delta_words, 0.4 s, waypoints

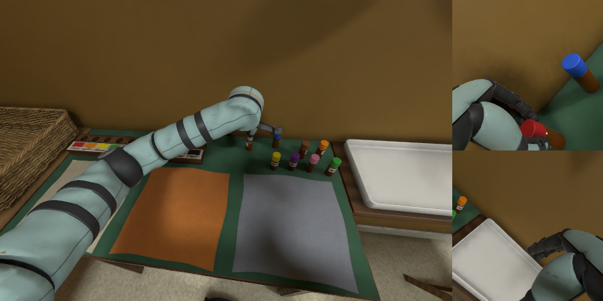R 418 209 127, 0 100 0, 19 0 98, 81, tips 13 -10 103, 18 89 104, 3 90 105. L 54 408 403, 0 100 0, -19 0 -98, 18, tips 13 -23 105, 17 -53 106, 3 -54 105. Base. Head 12 34. Camera 466, -4 76 65, 100 5 0

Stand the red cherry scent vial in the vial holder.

R right 0 tipaway 0 L right 1 up 1 close 17t501488496i500509497m500502500 B500500500
